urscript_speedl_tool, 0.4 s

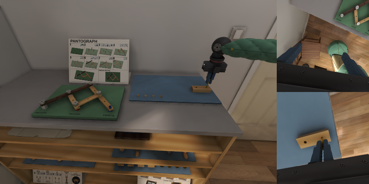R 424 388 678, 0 100 0, 99 0 -10, 6. L -593 -19 337, 0 100 0, 99 0 11, 110. Base. Head -6 34. Camera 466, 0 57 82, 100 0 0

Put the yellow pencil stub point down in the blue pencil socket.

speedl(in_tool([-0.001, -0.004, -0.070, 0.01, 0.00, 0.01]), a=5) # right
rq_move(255) # right
speedl(in_tool([0.000, 0.000, 0.000, 0.00, 0.00, 0.00]), a=5) # left
rq_move(0) # left
set_base([0.000, 0.000, 0.000])
set_head([0.00, 0.00])
